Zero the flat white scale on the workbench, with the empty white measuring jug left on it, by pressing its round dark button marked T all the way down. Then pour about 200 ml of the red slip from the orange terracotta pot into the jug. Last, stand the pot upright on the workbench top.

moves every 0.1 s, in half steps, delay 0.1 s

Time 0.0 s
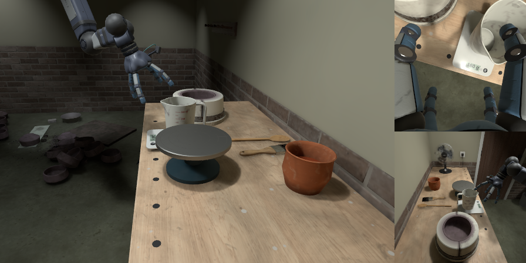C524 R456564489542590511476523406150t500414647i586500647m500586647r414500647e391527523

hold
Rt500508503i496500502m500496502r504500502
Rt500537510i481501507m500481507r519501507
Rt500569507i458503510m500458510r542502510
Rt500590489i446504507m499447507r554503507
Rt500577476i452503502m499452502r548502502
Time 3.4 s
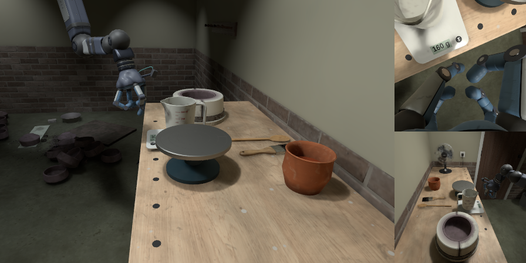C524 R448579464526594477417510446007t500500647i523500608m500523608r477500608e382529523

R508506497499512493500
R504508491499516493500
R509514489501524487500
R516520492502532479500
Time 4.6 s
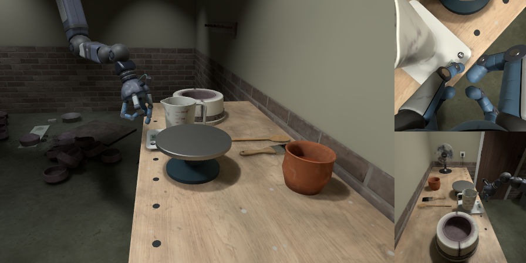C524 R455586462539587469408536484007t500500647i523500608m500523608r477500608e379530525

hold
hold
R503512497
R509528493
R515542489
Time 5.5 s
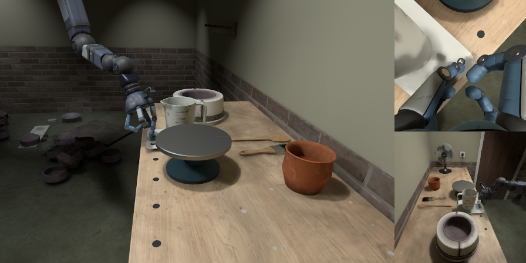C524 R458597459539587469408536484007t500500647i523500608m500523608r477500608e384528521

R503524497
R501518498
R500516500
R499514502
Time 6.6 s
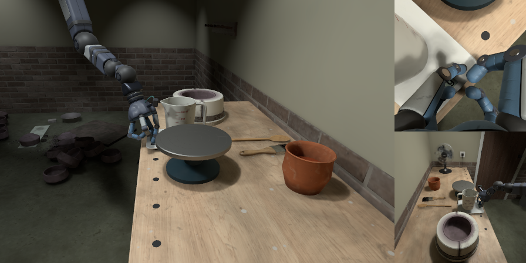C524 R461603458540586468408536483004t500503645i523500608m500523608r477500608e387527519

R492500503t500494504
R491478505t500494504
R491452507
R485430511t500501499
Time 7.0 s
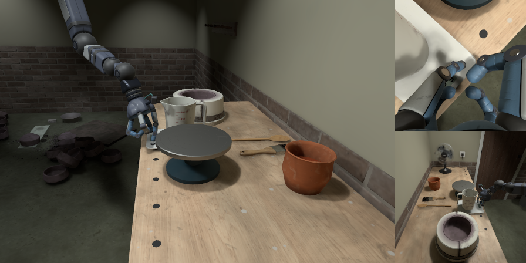C524 R459600459539586469408536484010t500497649i523500608m500523608r477500608e385528520

R479416513496500498500t500503498
R480406511494502493500t500503498
R482402506491502490500t500502499
R485402500488502487500
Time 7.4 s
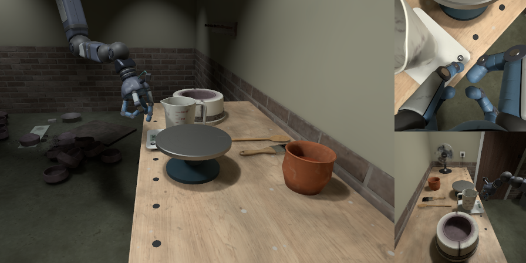C524 R455583461541585466409538483008t500499647i523500608m500523608r477500608e378531526

R493406501486502486500
R514428503489498489500
R541456506496494494500
R571482507500490500500
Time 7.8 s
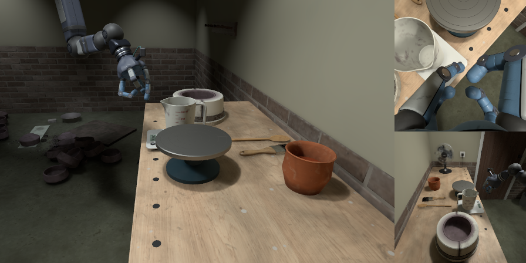C524 R455564462548577459413544480007t500500647i523500608m500523608r477500608e375532529

R592500512505486504500
R602504520506484507500
R600502526507484509500
R595498532507484509500
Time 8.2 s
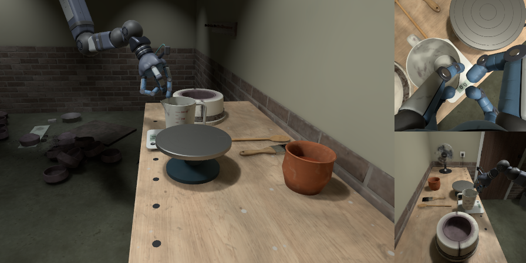C524 R476562465550580467414542471007t500500647i523500608m500523608r477500608e388528523

R582494531504486506500
R560496527502490505500
R538496518503494503500
R518496509502496501500
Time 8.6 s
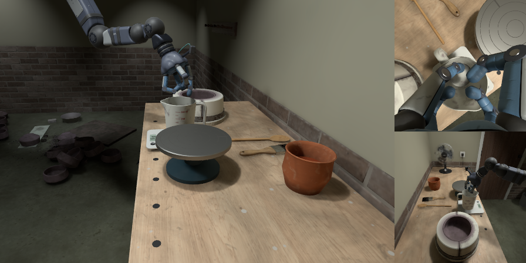C524 R492562472548584474415538465007t500500647i523500608m500523608r477500608e402520519

R503500503
hold
hold
hold
B504503500
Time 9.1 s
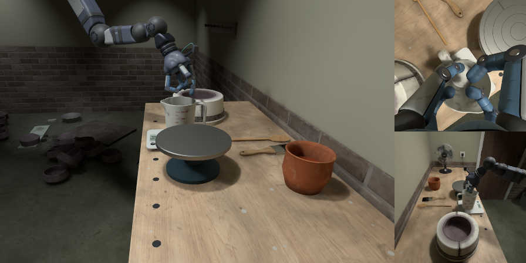C524 R494561473549584475415539464007t500500647i523500608m500523608r477500608e404519518

B510509500
B517516500
B524522500
B530527500
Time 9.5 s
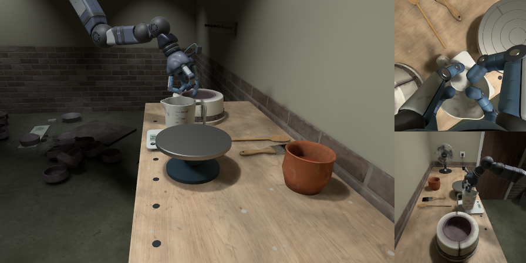C524 R498561469549584475415539464007t500500647i523500608m500523608r477500608e408519515

B535532500
B540536500
B544539501
B547542501
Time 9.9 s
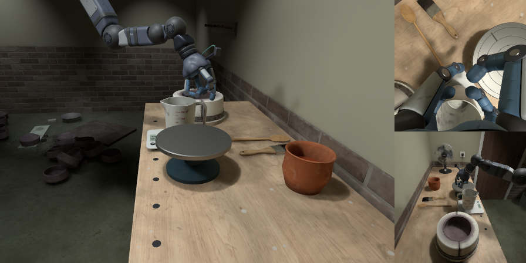C524 R514561456549584475415539464007t500500647i523500608m500523608r477500608e424519502

B549544500
B550545500
B550545500
B549545500
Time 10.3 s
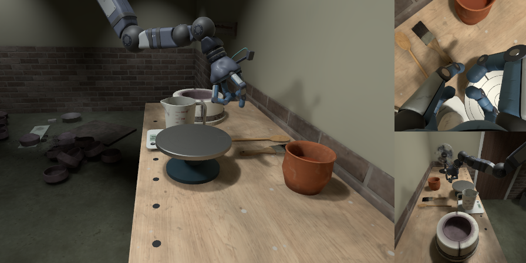C524 R533561440549584475415539464007t500500647i523500608m500523608r477500608e447519484

B548543500
B545540501
B541536501
B536533500
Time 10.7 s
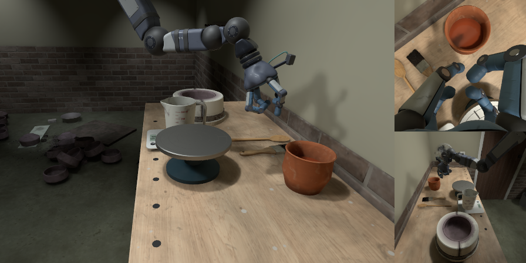C524 R559561420549584475415539464007t500500647i523500608m500523608r477500608e469519466

B530528500
B525522500
B519516500
B512511500
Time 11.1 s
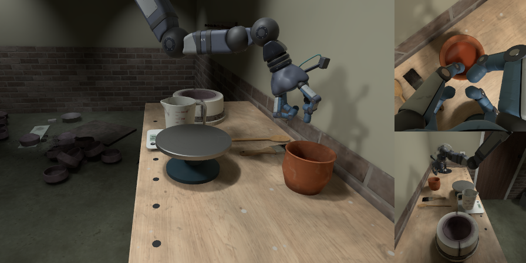C524 R573561408549584475415539464007t500500647i523500608m500523608r477500608e484519454

hold
hold
hold
hold
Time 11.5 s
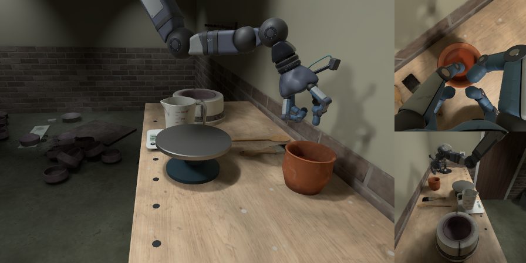C524 R576561406549584475415539464007t500500647i523500608m500523608r477500608e487519451

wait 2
Rt500495502i501500503m500501503r499500503
Rt500469509i514500521m500514521r486500521
Rt500431505i549500534m500549534r451500534
Rt500410488i580500520m500579520r421500520
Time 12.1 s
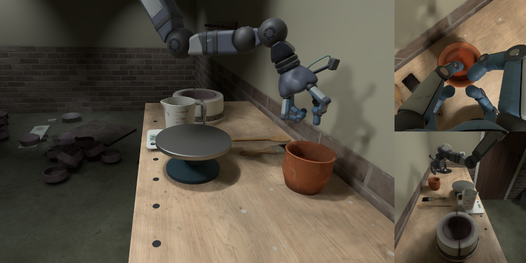C524 R576561406549584475415539464011t500497648i524500611m500524611r476500610e487519451

Rt500420473i573500500m500573500r427500500
Rt500454475
Rt500479485i520500489m500520489r480500489
Rt500494494
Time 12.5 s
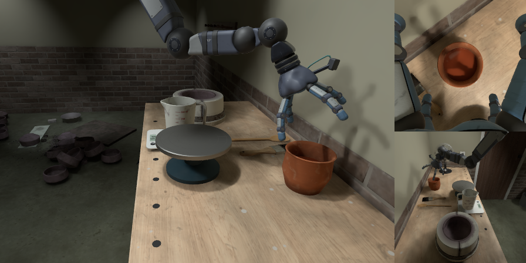C524 R576561406549584475415539464150t500398637i602500637m500602637r398500636e487519451

Ri504500497m500504497
Rm500500499r501500500
R502510501t500504503i495500503m500496503r505500504
R503524499t500505504i495500503m500495503r506500503
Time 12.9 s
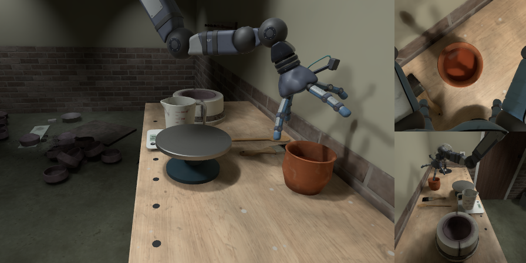C524 R576561406549584475415539464150t500388627i614500629m500614629r386500629e487519451

R505546498t500505504i495500503m500494503r506500503
R507564499t500505505i495500503m500495503r505500503
R510570498t500505504i495500503m500495503r505500504
R510570496t500505504i495500503m500495504r505500504
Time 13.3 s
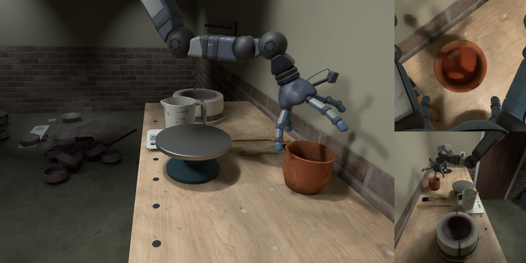C524 R578571406549584475415538464150t500393632i608500633m500607633r394500634e487519451

R510566496t500505504i496500503m500495503r504500502
R510558498t500504503i496500502r503500502
R508548497t500504503i496500503m500495503r505500504
R506536496t500504503i494500504m500495503r505500503
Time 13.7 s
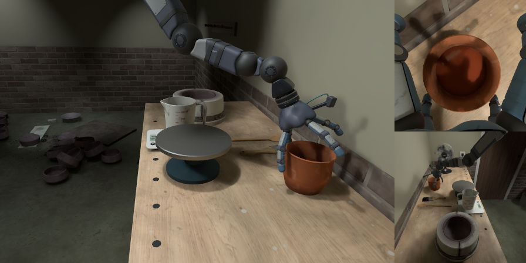C524 R580584405549584475415539464150t500399637i603500636m500602637r399500637e492515449

R503524497t500504503m500496503r506500504
R503514499t500504503i495500504m500496503r507500504
R501508498t500504503i495500503m500497503r505500503
R500502500t500504502i495500503m500496503r505500503
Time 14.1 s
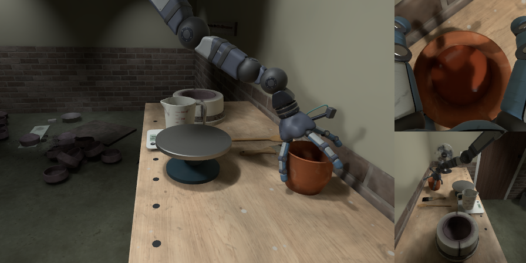C524 R581591404549584475415539464150t500403640i597500640m500597640r404500641e496511447

Rt500504502i494500503m500498501r504500502
Rt500504502i495500503m500500499r504500503
Rm500501499r504500503
Rt500503502i496500502r504500502
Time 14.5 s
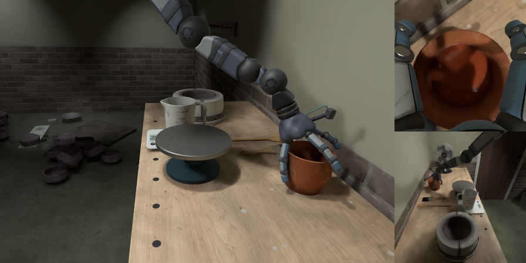C524 R581592404549584475415539464150t500409644i591500644m500594642r411500645e496511447

Ri496500502m500501499r499500499
R501500498t500503502i496500502
Rt500503502m500501500r498500499
Rt500503501i495500501m500502499
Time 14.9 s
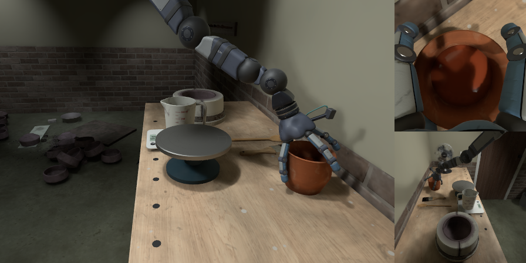C524 R581592404549584475415539464150t500412646i587500646m500595641r411500645e496511447

Rt500503500i494500500m500502499
Rt500503500
Ri496500500
Ri495500500
hold
Ri496500500
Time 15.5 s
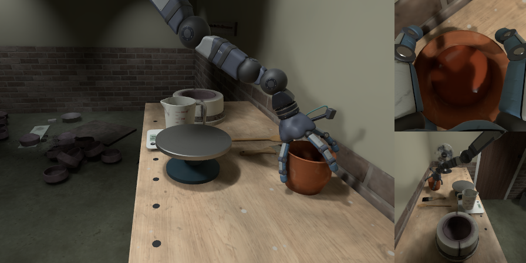C524 R581592404549584475415539464150t500417647i577500647m500597640r410500645e496511447

Rt500503500i496500500
Ri496500500
Rt500503500i496500500
Rt500502500i496500500
Rt500502500i496500500
Ri496500500
Rt500501500i501500500
Ri501500500
Rt500501500
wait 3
Rt500500501i494500501m500495503r507500503
Rt500502501i490500501m500491504r511500504
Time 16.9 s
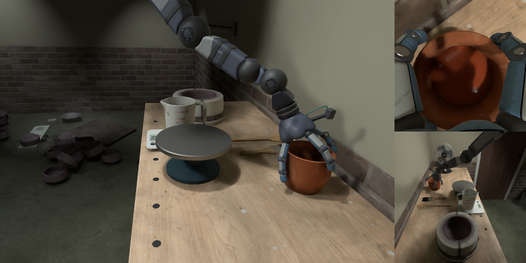C524 R581592404549584475415539464150t500423647i570500647m500597640r410500645e496511447

hold
Rt500502501
Rt500503501i491500501m500496502r508500503
Rt500503501i489500501m500495502r509500503
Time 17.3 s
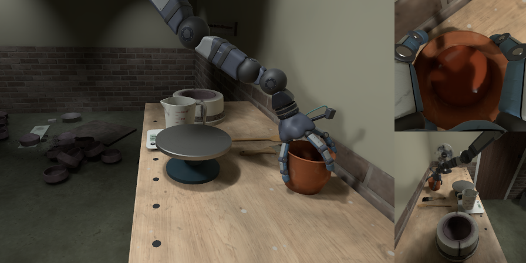C524 R581592404549584475415539464149t500425648i567500647m500590643r416500647e496511447

Rt500504501i488500501m500494503r511500504
Rt500504501i486500501m500493503r512500504
Rt500504500i485500501m500493503r514500504
Rt500504500i483500501m500492503r515500504
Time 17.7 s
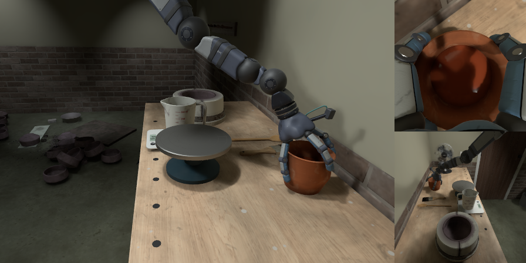C524 R581592404549584475415539464141t500429649i567500647m500586645r417500647e496512447

Rt500504500i482500500m500491502r517501504
Rt500505500i480500500m500490503r518501504
R504500500500500500500t500506501i478500500m499489503r519501505
Rt500507501i477500500m499488504r520501505
